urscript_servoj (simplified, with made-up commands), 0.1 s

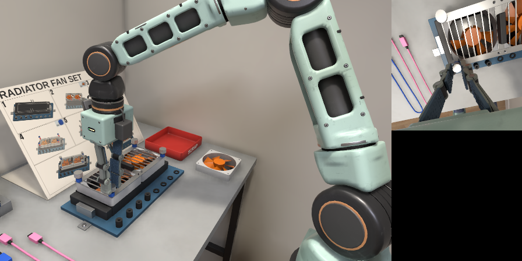R joints 21 29 42 99 -22 60 -160, 508 98 105, 0 0 -100, 17 -99 0, 19. Torso joints 235. Base. Camera 54 441 505, 51 -75 -42, -80 -59 9
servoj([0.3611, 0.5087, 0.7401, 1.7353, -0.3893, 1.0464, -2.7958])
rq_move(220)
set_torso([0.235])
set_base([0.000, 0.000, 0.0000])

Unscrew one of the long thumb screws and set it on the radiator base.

servoj([0.3892, 0.5222, 0.7813, 1.7352, -0.4160, 1.0539, -2.9636])
rq_move(234)
set_base([0.000, 0.000, -0.0001])
